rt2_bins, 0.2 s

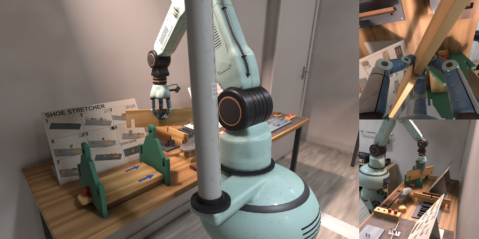R 424 -38 215, 2 -1 -100, -79 62 -2, 4, tips 0 -15 146, 8 5 143, -2 5 144. Base. Camera -367 546 510, 72 -63 -30, -66 -75 -1

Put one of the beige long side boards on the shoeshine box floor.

0 123 169 127 127 127 168 222 128 128 128 128 128 128 128 128 128 128 128 128
